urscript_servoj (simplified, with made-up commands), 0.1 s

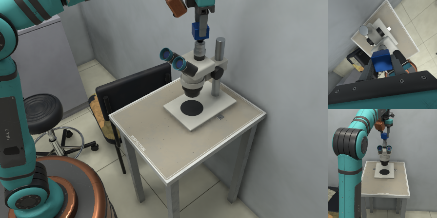R joints -15 9 78 0 93 -165, 726 179 347, 0 0 -100, 0 -100 0, 45. Camera 516 -572 777, 7 70 -71, 99 -16 -5
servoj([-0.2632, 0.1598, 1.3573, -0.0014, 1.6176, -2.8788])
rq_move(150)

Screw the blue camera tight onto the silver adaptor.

servoj([-0.2614, 0.1578, 1.3716, -0.0014, 1.6049, -2.8802])
rq_move(179)
